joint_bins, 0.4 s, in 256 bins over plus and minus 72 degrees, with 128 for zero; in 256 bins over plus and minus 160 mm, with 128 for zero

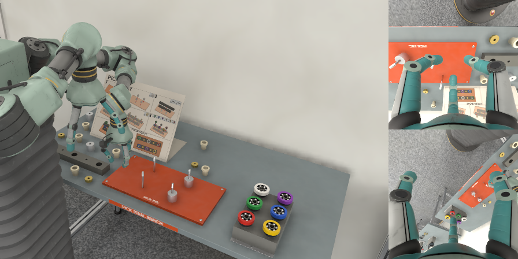R joints 103 11 -74 106 -119 130 143, 381 15 446, 0 0 -100, 0 100 0, 142, tips 0 -82 147, 71 41 147, -71 41 147. L joints 58 66 -83 137 -147 101 -118, 308 291 149, 0 0 -100, -93 -38 0, 48, tips 0 32 146, 28 -16 147, -28 -16 147. Torso joints 495. Base. Camera 883 -694 971, -25 82 -52, 94 33 6

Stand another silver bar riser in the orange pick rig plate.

128 127 127 126 128 128 127 255 128 128 128 128 128 128 128 128 128 128 128 128 126 129 127 127 87 128 128 128 128 128 128 128 128 128 128 66 93 136
